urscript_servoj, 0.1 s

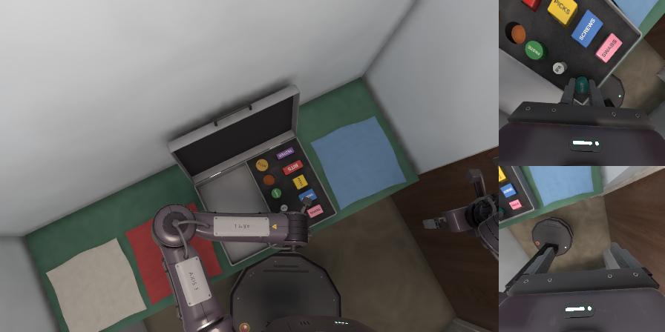R joints -6 133 18 120 -73 40 121, 388 -330 1134, 0 0 -100, 26 -97 0, 110. L joints 90 27 -108 119 -68 -19 149, 377 38 885, 18 -10 -98, -51 -86 0, 24. Torso joints 747. Base. Camera 335 175 2110, 18 0 -98, 2 -100 0
servoj([-0.0982, 2.3137, 0.3151, 2.1005, -1.2685, 0.7056, 2.1124]) # right
rq_move(0) # right
servoj([1.5704, 0.4716, -1.8768, 2.0854, -1.1943, -0.3323, 2.6092]) # left
rq_move(200) # left
set_torso([0.747])
set_base([0.000, 0.000, 0.0000])

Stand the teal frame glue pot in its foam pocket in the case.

servoj([1.5659, 0.4702, -1.8790, 2.0820, -1.1907, -0.3371, 2.6064]) # left
rq_move(208) # left
